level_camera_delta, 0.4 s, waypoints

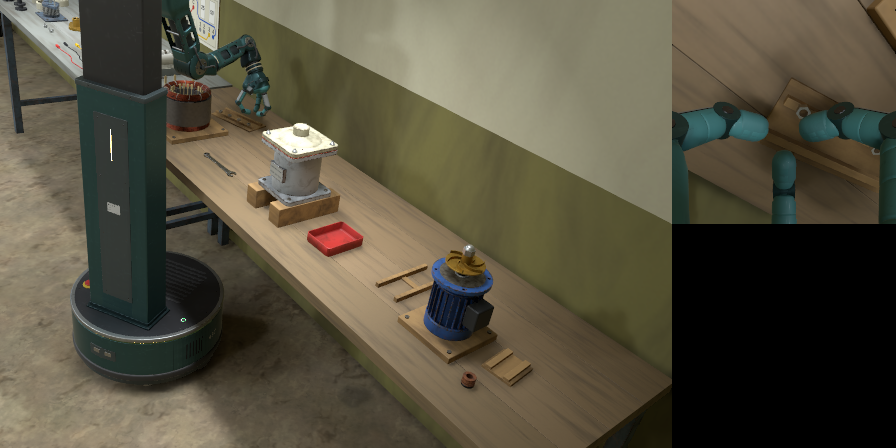R -175 922 2275, 0 100 -1, -78 1 62, 26, tips 0 -22 137, 18 11 136, -18 10 136. Base. Camera 986, 7 51 86, 99 -13 0

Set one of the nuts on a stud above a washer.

R480510507501496500501t500500500i499500500m500500500
